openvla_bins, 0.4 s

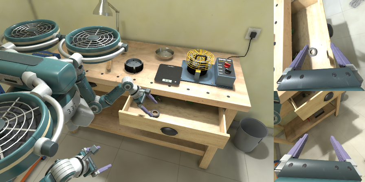R -145 284 766, 36 15 92, 59 73 -35, 80. L 92 100 1026, 61 60 51, -34 78 -52, 78. Camera 905, 0 -75 -66

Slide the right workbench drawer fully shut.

128 128 128 128 128 128 255 107 170 103 177 152 152 248
